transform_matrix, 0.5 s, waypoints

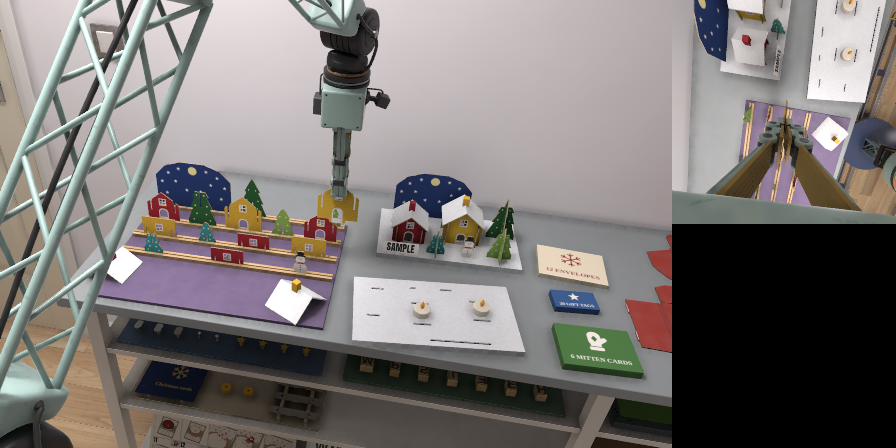R 818 -245 202, 1 0 -100, -100 -7 -1, 1. Camera -255 -398 857, 81 12 -57, 18 -98 5
matrix: 0.070 -0.997 0.014 0.818 -0.998 -0.070 0.003 -0.245 -0.002 -0.014 -1.000 0.202; gripper: 0.001

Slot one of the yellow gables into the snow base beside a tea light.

matrix: 0.114 -0.993 0.003 0.691 -0.993 -0.114 -0.001 -0.398 0.001 -0.003 -1.000 0.196; gripper: 0.000
